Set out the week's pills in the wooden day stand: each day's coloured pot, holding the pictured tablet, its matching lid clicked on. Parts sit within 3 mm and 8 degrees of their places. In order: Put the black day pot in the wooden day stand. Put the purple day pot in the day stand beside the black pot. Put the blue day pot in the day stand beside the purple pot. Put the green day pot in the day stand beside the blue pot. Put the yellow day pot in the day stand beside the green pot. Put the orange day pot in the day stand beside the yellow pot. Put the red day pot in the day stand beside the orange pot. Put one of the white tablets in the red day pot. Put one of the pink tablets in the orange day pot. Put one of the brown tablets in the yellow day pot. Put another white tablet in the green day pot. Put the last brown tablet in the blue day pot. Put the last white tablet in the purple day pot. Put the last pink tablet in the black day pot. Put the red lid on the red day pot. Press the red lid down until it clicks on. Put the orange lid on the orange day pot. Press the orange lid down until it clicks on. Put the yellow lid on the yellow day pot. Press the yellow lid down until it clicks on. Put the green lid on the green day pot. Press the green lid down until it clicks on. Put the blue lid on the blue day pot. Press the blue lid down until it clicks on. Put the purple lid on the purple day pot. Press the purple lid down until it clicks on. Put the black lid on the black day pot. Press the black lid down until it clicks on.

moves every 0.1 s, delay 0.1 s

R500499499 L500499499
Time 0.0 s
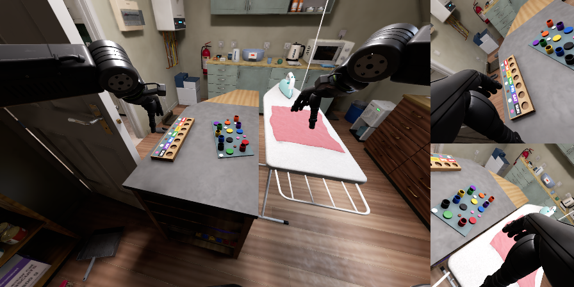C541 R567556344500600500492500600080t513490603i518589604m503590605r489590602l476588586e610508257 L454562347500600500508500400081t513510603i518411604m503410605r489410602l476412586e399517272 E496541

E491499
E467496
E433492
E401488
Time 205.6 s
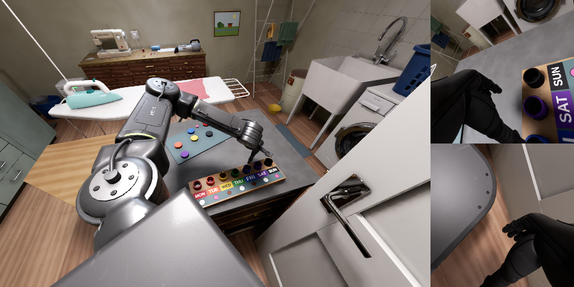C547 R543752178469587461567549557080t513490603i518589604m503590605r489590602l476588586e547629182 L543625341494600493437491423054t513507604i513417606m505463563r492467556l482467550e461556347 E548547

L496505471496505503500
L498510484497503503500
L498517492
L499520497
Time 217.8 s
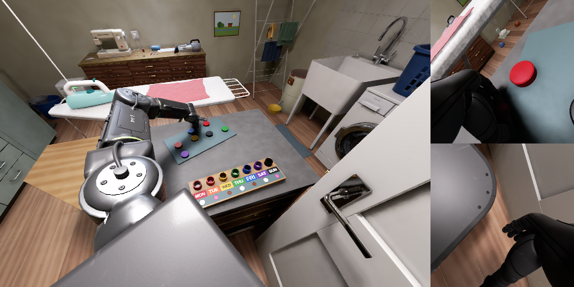C547 R543752178469587461567549557080t513490603i518589604m503590605r489590602l476588586e547629182 L473644417500600500497500400008t515476590i515448591m505464560r492467553l482467548e437560340 E548547

L502484497500502500500t500497500m500500497r500500498
L506475494500504500500r500500498l501500498
L516468487500506500500m500499498
L526465478500508500500
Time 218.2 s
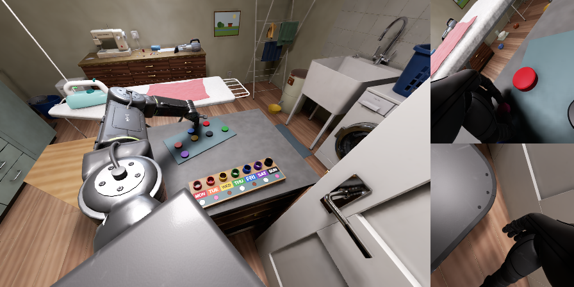C547 R543752178469587461567549557080t513490603i518589604m503590605r489590602l476588586e548629181 L475637415500600500493500400007t515476591i515449592m505464557r492467551l483467546e434558338 E548547

L537469469500510500500
L545478463500512500500
L550487459500514500500
L552494458500515500500
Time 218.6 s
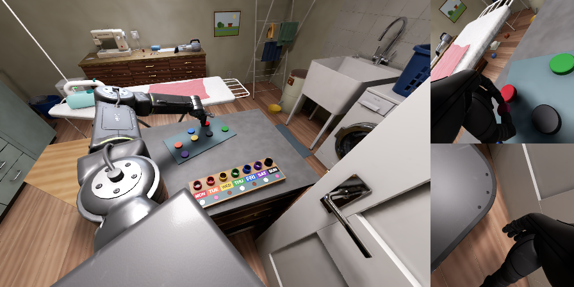C547 R543752178469587461567549557080t513490603i518589604m503590605r489590602l476588586e547629182 L489628404499600501480500402008t515476591i515449592m505463556r492467551l483467546e430556336 E548547

L552498457499515500500e510498506
L552499456499516499500e514498508
L552499456499516499500e517498509
L552499456500516499500e520499510
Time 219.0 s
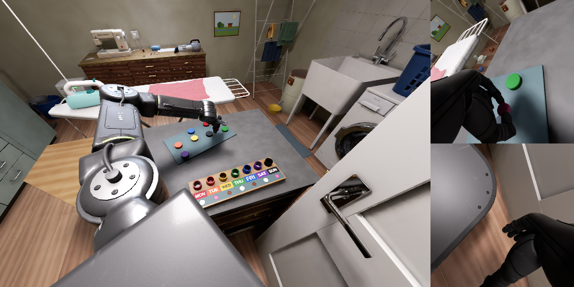C547 R543752178469587461567549557080t513490603i518589604m503590605r489590602l476588586e547629182 L508628390500600500462500408008t515476591i515449592m505463556r492467551l483467546e435556339 E548547

L552500457500516500500
L552499457500517500500
L552499457499517500500
L552499457499516500500
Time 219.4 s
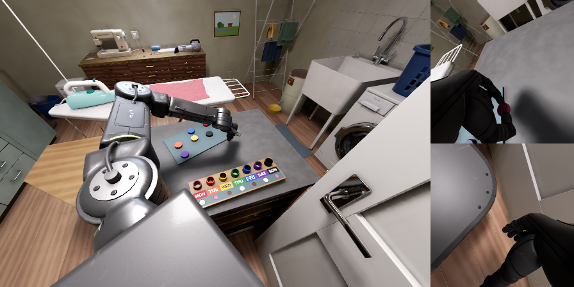C547 R543752178469587461567549557080t513490603i518589604m503590605r489590602l476588586e547629182 L528628373499600500442500418008t515476591i515449592m505463556r492467551l483467546e444556343 E548547

L551499457499515500500e537501510
Re502500499 L551499457500514499500e540500509
L551499457500514499500
L550499458500513500500
